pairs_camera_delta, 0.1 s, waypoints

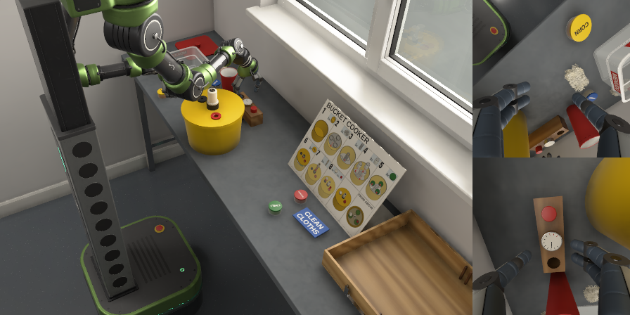R 48 -276 2111, 0 74 68, -88 32 -34, 59, tips 0 -39 145, 12 38 146, -12 38 146. L -259 -297 2140, 27 54 80, 22 -84 49, 65, tips 0 41 145, 12 -40 147, -12 -40 147. Base. Camera 2152, -1 -73 -68

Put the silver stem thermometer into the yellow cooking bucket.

R: position x=+2 y=+27 z=+25 rotation rx=+0.3 ry=+0.2 rz=+0.0 grip=-1 thumb thumb_x=+0 thumb_y=+0 thumb_z=+0 index index_x=+0 index_y=+1 index_z=+0 middle middle_x=+0 middle_y=+0 middle_z=+0 | L: position x=+0 y=-1 z=+0 rotation rx=+0.1 ry=+0.0 rz=+0.0 grip=-1 thumb thumb_x=+0 thumb_y=+0 thumb_z=+0 index index_x=+0 index_y=+0 index_z=+0 middle middle_x=+0 middle_y=+0 middle_z=+0 | base forward=+0 left=+0 turn_left=+0.0
